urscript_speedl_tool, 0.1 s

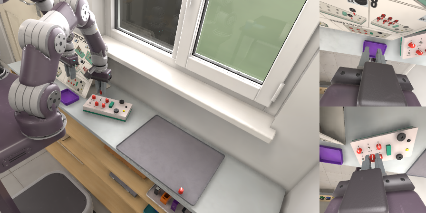R -213 654 884, 1 100 -1, 97 -1 -24, 16. L -393 646 981, 0 100 0, 79 0 -61, 22. Base. Camera 1507, 8 63 77, 99 -13 0

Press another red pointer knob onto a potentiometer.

speedl(in_tool([0.013, -0.020, 0.066, 0.00, 0.00, 0.00]), a=5) # right
rq_move(255) # right
speedl(in_tool([0.000, 0.000, 0.000, 0.00, 0.00, 0.00]), a=5) # left
rq_move(194) # left
set_base([0.000, 0.000, 0.00])
